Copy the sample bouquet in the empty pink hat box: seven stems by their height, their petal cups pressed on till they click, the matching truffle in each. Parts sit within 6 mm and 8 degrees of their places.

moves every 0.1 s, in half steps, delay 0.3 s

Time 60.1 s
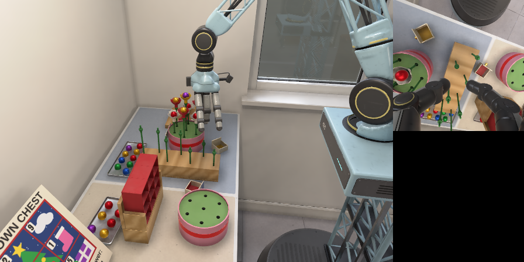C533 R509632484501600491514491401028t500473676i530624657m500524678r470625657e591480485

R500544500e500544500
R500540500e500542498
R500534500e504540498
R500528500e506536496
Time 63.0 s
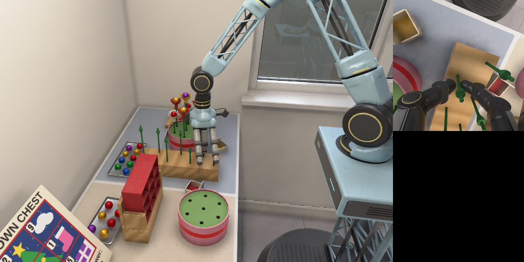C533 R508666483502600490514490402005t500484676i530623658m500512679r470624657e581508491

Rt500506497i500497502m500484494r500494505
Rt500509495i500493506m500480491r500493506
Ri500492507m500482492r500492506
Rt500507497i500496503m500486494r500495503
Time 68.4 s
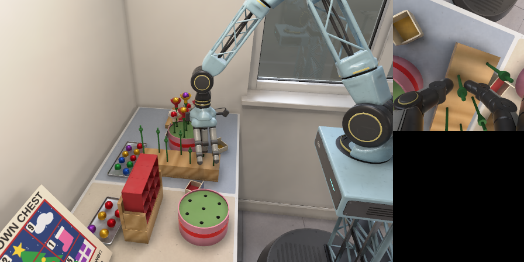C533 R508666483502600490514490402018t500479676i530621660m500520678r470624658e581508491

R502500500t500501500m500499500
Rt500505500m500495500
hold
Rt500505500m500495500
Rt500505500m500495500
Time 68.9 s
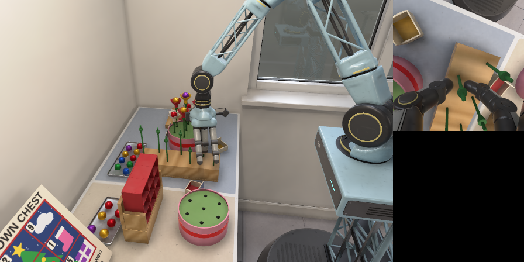C533 R508666483502600490514490402018t500479676i530623658m500520678r470624657e581508491

Rt500504500m500499500
Rt500504500m500501500
Rt500505500
hold
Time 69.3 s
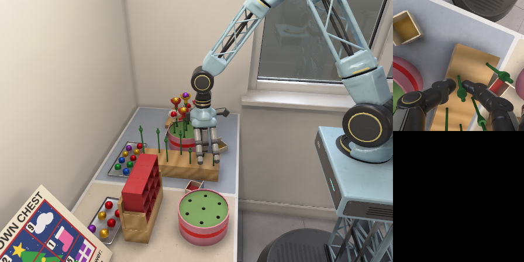C533 R508666483502600490514490402007t500484676i530625657m500515678r470624657e581508491

Rt500503498i500499501m500492497r500499501
Rt500507496i500496504m500483493r500494505
Rt500508496i500492507m500482493r500493506
Ri500492507r500492506
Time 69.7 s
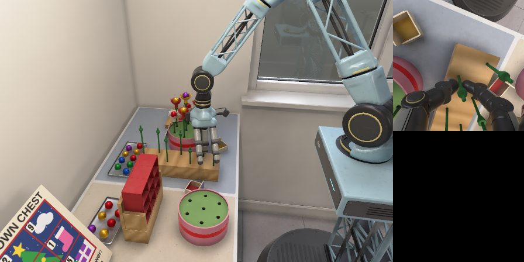C533 R508666483502600490514490402004t500489676i530625657m500516679r470624657e581508491

Rt500509496i500492507m500484493r500492506
Ri500491506r500492506
Ri500493505r500492505
Rr500492505
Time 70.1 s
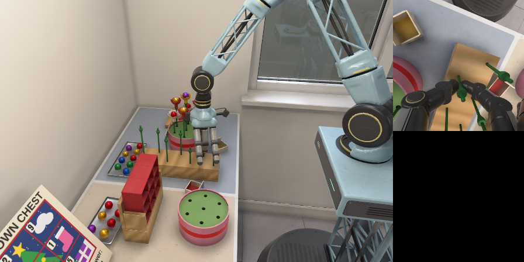C533 R508666483502600490514490402000t500490675i530618663m500513678r470617663e581508491

R500496502i500501499r500492505
R500476502r500492505
R500450500m500482492r500492504
R500430500t500511495m500480491
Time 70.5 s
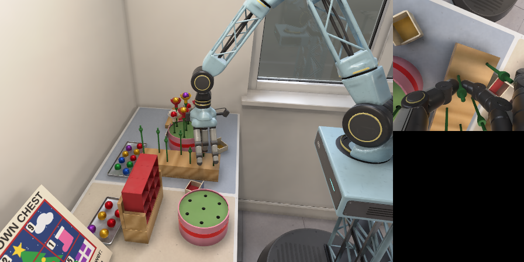C533 R508666483502600490514490402000t500490675i530606671m500513678r470607670e581508491

R500422500t500513494m500478490r500496502
R500414500i500505497r500497501
R500408492m500481491
R495418464
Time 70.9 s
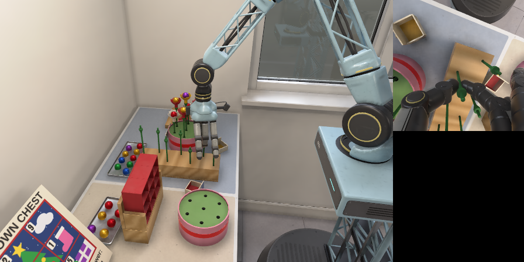C533 R508657483502600491514490402000t500490675i530603673m500512677r470598675e586503488

R489444448
R491476466
hold
R500502502
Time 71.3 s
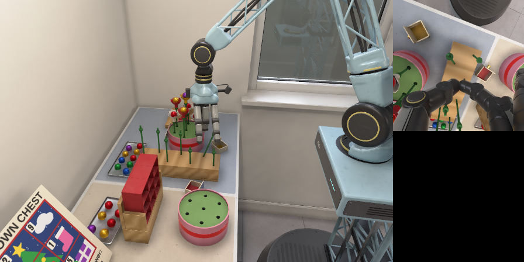C533 R508639481501600491514491401000t500491674i530607671m500509676r470595676e596496480

Rt500508497i500497502m500486494r500495502
R500500500t500503498i500494503m500494497r500491503
R512498512500496506500t500499499i500498501m500497498r500498501
R526498526498492516500t500490500i500509494m500507500r500518492
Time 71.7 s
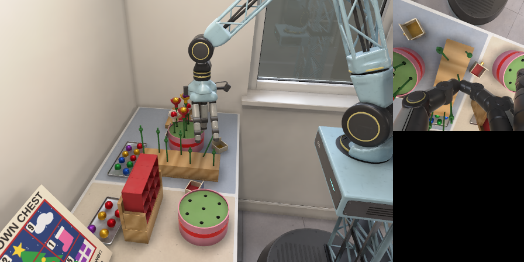C533 R507636476502600491514490402000t500491674i530608670m500509676r470595676e596495478

R539500535496488524500t500482501i500517488m500516502r500531483e562478493
R545504541493486528500t500482501i500513491m500517502r500521488e564478489
R543510541493486530500t500488501r500515489e558484493
R533518533494490524500i500505495m500504500r500510492e540494511
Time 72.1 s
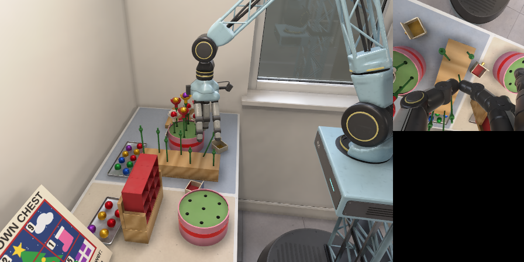C533 R509636479497599490518491402000t500488674i530607671m500510676r470595676e600493478

R520524520496494516500i500507494m500501500e522504524
R506518510
Rt500501500i500503497
Rm500499500
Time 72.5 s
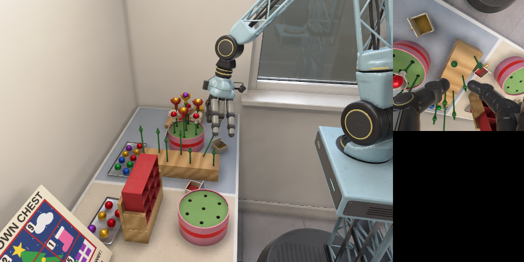C533 R517638486480597485528491405032t500472675i530619662m500526678r470621660e612490477

hold
R500504500498500500500
R502518504494498498500
R502534508490498494500
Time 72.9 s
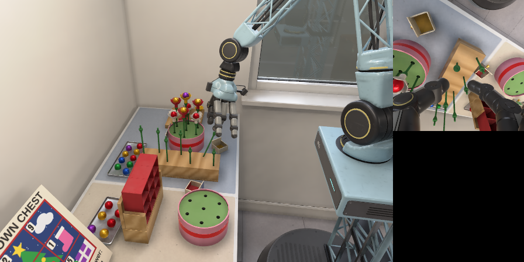C533 R518640487477596484530491405031t500472676i530624657m500526678r470624657e613491480

R502542508490500494500
R502542502492500494500
R502534496
R500528496
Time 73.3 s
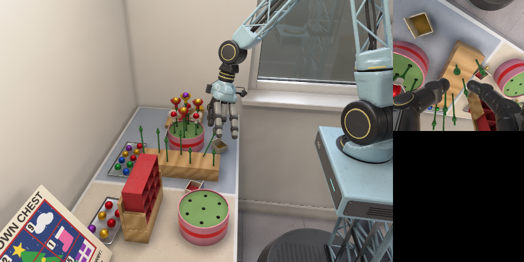C533 R518644488479596480531487406030t500472676i530624657m500526678r470624657e611493485

R502524496
R502520496
R500514498
hold
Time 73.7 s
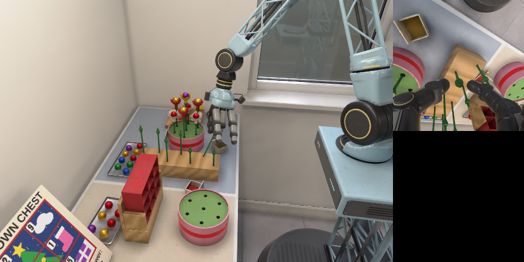C533 R519651488481595476530482406030t500472676i530624657m500526678r470624657e606498492

hold
hold
R498502498t500503500m500496500
R496504498t500504500m500495500
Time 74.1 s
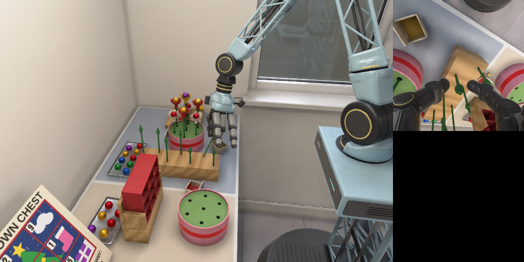C533 R519654488481595476530483406030t500472676i530624657m500526678r470624657e605499494

R496504498t500504500m500495500
Rt500504500m500495500
Rt500504500m500495500
Rt500504500m500495500
Rt500504500m500495500
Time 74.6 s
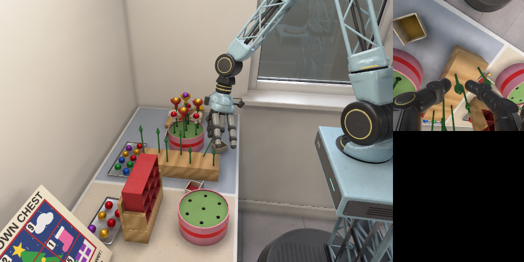C533 R518655487481595476530483406023t500475676i530624657m500521678r470624657e604499494

Rt500504500m500495500
Rt500504500m500495500
Rt500504500m500495500
Rt500504500m500495500
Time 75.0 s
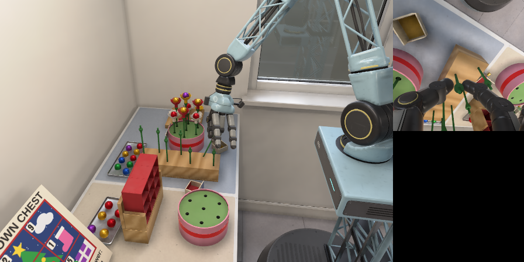C533 R518655487481595476530483406012t500480675i530624657m500515678r470624657e604499494

Rt500504500m500495500
Rt500502499i500499501m500495498
Rt500507497i500496504m500487493r500497503
Rt500512494i500493506m500479488r500493506
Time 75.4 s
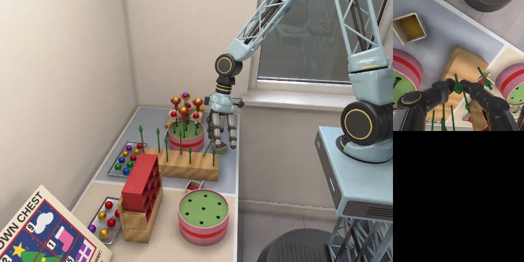C533 R518655487481595476530483406003t500484676i530624657m500510679r470624657e604499494

Rt500514494i500492506m500479489r500491507
Rt500513495i500492506m500482491r500492506
Ri500492506r500492506
Rt500500501i500509493m500502502r500509492
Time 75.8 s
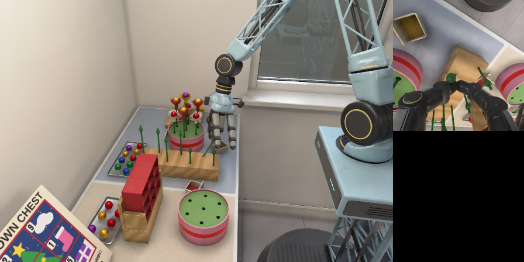C533 R518655487481595476530483406000t500487674i530619661m500504676r470620661e604499494

Rt500502501m500502502r500511491
R500500500500498500500t500498501m500507502
R498500500502488504500t500495500m500509500
R494500502504474508500t500492500m500511500
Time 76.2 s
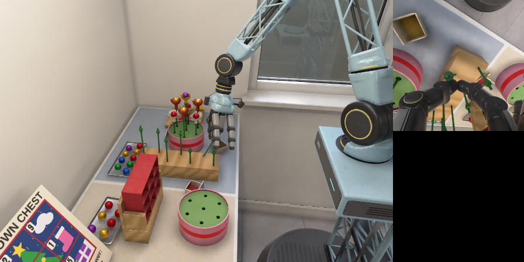C533 R518655487481595476530483406000t500486675i530619662m500506677r470618663e604499494

R494500504504468510500t500492500m500509500
R496500506504468510500
R498500504502468510500
R500500504502472508500
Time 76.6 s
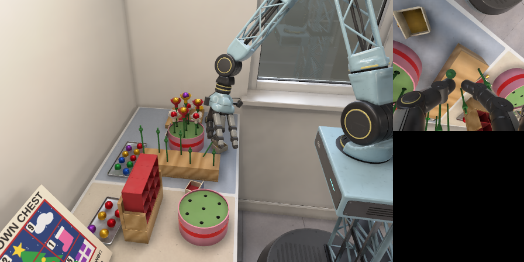C533 R517655487481595476542486410012t500481676i530624657m500516678r470624657e605500496

R508504508502484506500
R514506510
R518508512e518508520
R516508512e518510522
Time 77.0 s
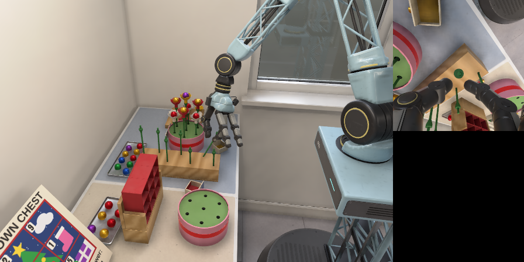C533 R517655489480594473561490421020t500477676i530624657m500520678r470624657e607503502

R514506510e514508516
R512504506e508504506
R508502504e504502502
hold
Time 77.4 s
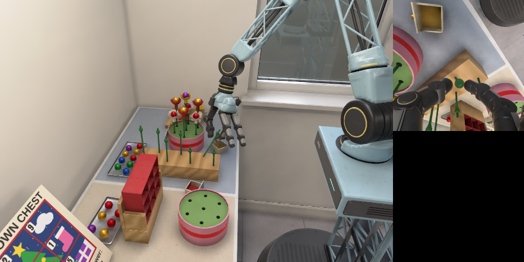C533 R520657491480594474561491421020t500477676i530624657m500520678r470624657e611504505

hold
hold
R498502500
Rt500502500m500498500
Rt500505500m500495500
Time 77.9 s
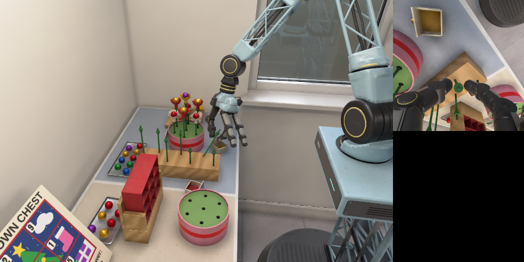C533 R522657492480594474561491421020t500477676i530624657m500520678r470624657e612504506

Rt500505500m500495500
R500500500t500505500m500495500
Rt500505500m500495500
Rt500505500m500495500
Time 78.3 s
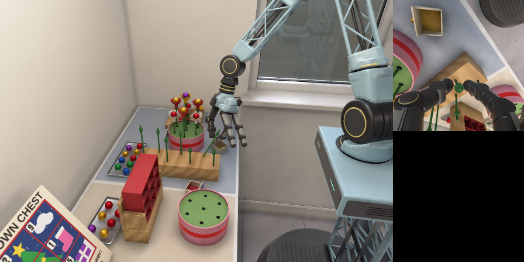C533 R521657492480594474561491421014t500480676i530624657m500517678r470624657e612505506

Rt500505500m500495500
Rt500501500m500498500
Rt500505498i500498502m500491496r500498501
Rt500510495i500494505m500483491r500493506
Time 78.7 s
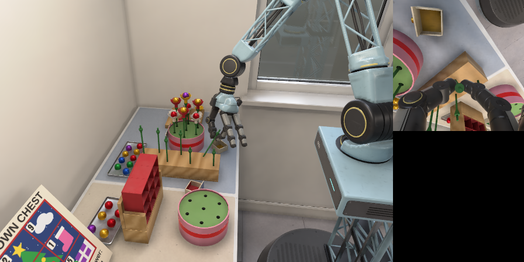C533 R521657492480594474561491421004t500485676i530624657m500512678r470624657e612505506

Rt500515493i500493506m500477488r500492506
Ri500492506r500492506
Ri500492506r500492506
Ri500492506r500492505
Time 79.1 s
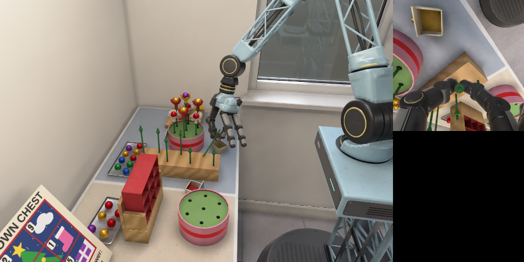C533 R521657492480594474561491421000t500487676i530621660m500510678r470620661e612505506

Ri500492505r500492505
Ri500492505r500492505
R504494502i500492505r500492505
R506486506i500492505r500492505
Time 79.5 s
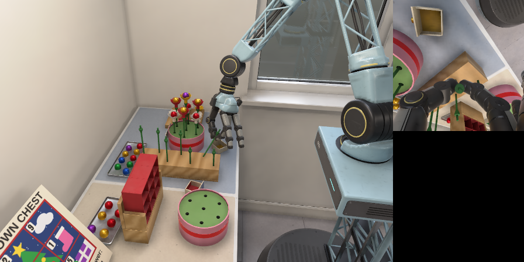C533 R521657492480594474561491421000t500487675i530611668m500510677r470610668e612505506

R506466504r500491504
R500444498
R494428480
R487424456500498498500
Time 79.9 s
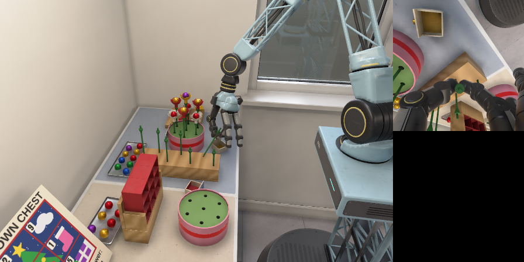C533 R522655493480594474561491421000t500487675i530601674m500510677r470600674e613504506

R477434426502498492500
R468448403506500488500
R460462385510500484500e459480435
R456468377514500482500e451498469
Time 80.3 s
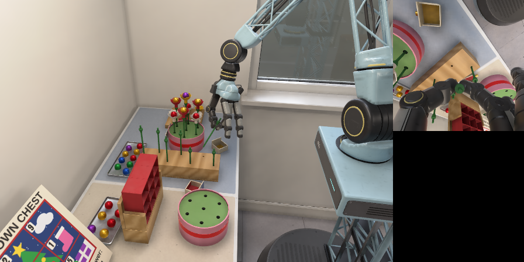C533 R521641487481595474561491422000t500487675i530599675m500510677r470595676e618497496

R458476381514500480500e438512497
R458482387514500478500e424524513
R460488393514500478500e410538520
R462492401516500478500e400548522
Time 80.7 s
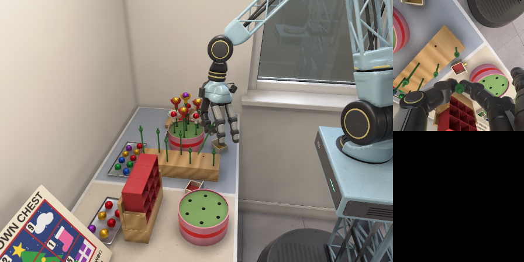C533 R513633463492598483560491421000t500487675i530599675m500510677r470595676e611493483

R464494409516500478500e390556520
R464496411516502476500e382566516
R468502417516502476500e376576510
R469508421516500476500e374584502
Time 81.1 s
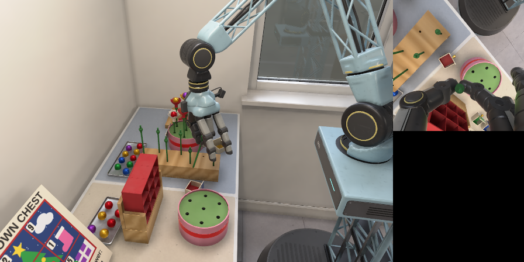C533 R505630442508600494559491420000t500487675i530599675m500510677r470595676e593500486

R471512427516500476500e376588492
R477524444514500478500e394576476
R485534464512500482500e421558467
R494526482508500490500
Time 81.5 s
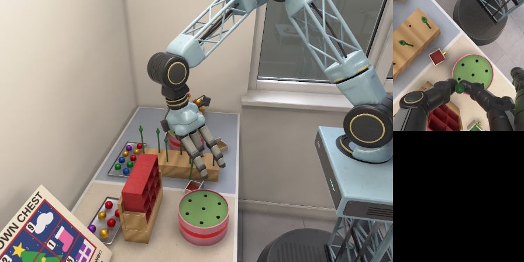C533 R499631425524597506556491418000t500487675i530599675m500510677r470595676e568515488

R498510494504500496500
hold
hold
R500518502
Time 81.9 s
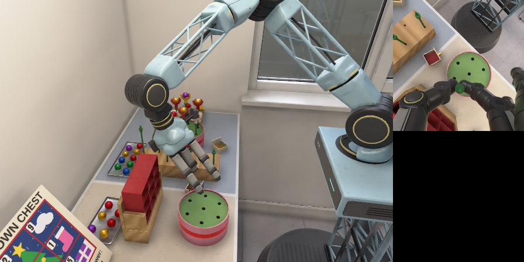C533 R496636418535593513555491417000t500487675i530599675m500510677r470595676e550527483

R500534502500500502500
R500540500
R500534498
R500530500
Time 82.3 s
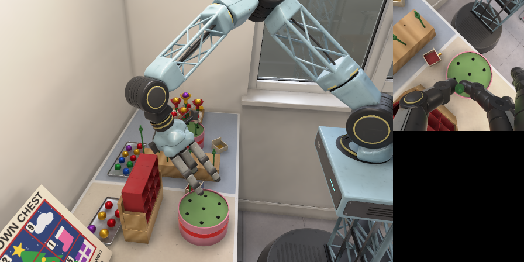C533 R496638418535593513555491417000t500487675i530599675m500510677r470595676e550528483

R500528502
R500524500
R500520500
R500512500
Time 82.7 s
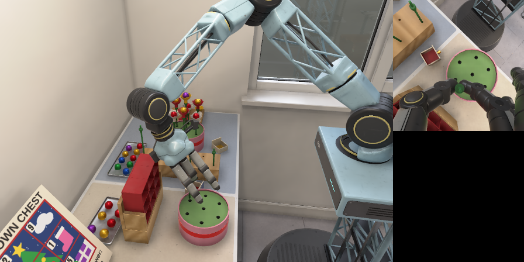C533 R496646418535593513555492417000t500487675i530599675m500510677r470595676e547531483

hold
hold
R500500500
R500502500
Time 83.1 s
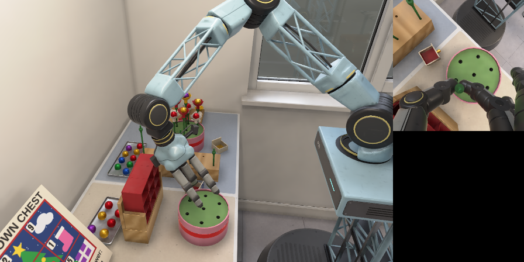C533 R496649418534593513555492417000t500487675i530599675m500510677r470595676e545533483

R500516500e492512504
R500532500e486520504
R500546502e480526502
R500550500e480526500
R502542498e484522500
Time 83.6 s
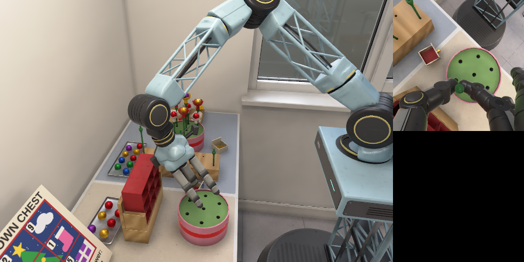C533 R496650418534593513555492417000t500487675i530599675m500510677r470595676e545533483

R500528500t500511495m500483493e490514500
R500512502t500504499m500494498e496506500
Rt500499500m500501500e498502500
R500502500
